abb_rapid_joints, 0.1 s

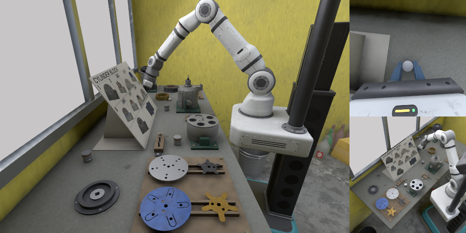R joints 5 37 99 34 26 118, 699 1 33, 38 21 -90, 49 -87 0, 27. Torso joints 435. Base. Camera 179 928 369, 29 -87 -40, -95 -31 -1
MoveAbsJ [4.7,37.1,99.0,33.6,25.7,118.0], vmax, fine, tool0;
g_MoveTo 27.4;
Set_torso [435.0];
Set_base [0.0,0.0,0.0];

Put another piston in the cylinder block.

MoveAbsJ [4.9,33.8,99.8,32.0,27.5,119.8], vmax, fine, tool0;
g_MoveTo 18.3;
